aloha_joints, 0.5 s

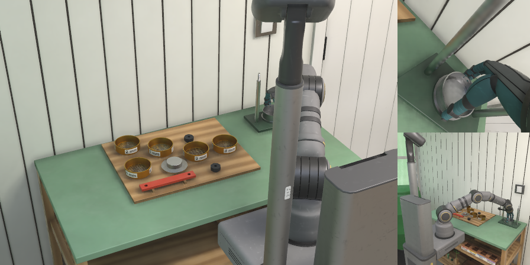R joints 32 59 3 56 28 35 -48, 633 -262 39, 2 -1 -100, 100 -3 2, 75, tips 14 -8 104, 18 80 106, 3 80 105. Torso joints 574. Base. Camera -917 750 1096, 77 -36 -53, -43 -90 -1
[0.552, 1.025, 0.044, 0.973, 0.481, 0.604, -0.838, 0.93, 0.014, -0.008, 0.104, 0.018, 0.080, 0.106, 0.003, 0.080, 0.105, 0.574, 0.000, 0.000, 0.000]

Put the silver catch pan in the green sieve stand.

[0.552, 1.025, 0.043, 0.969, 0.479, 0.608, -0.836, 0.98, 0.014, -0.010, 0.104, 0.018, 0.082, 0.107, 0.003, 0.083, 0.105, 0.574, 0.000, 0.000, 0.000]
